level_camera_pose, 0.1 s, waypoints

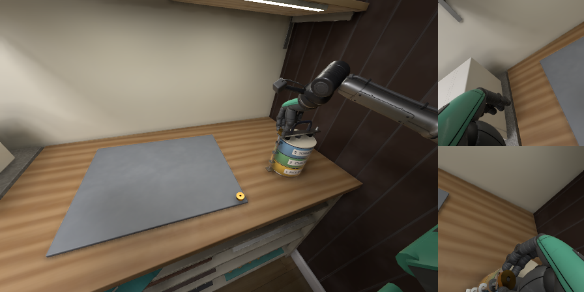R 240 263 469, 0 100 0, 4 0 100, 20, tips 15 29 124, 24 64 125, 6 64 125, -9 40 60, -21 39 54. L -437 147 116, 0 100 0, 52 0 -85, 96, tips 15 12 123, 21 -106 124, 4 -106 125, -13 -107 122, -28 -104 102. Base. Camera 460, 3 59 81, 100 -5 0
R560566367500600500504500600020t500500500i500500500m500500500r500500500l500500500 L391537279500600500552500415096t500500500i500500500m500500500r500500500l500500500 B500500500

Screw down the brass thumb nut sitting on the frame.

R560566367500600500560500580006t500509498i499495499m501496498r500501498l500501497 L391537279500600500552500414096
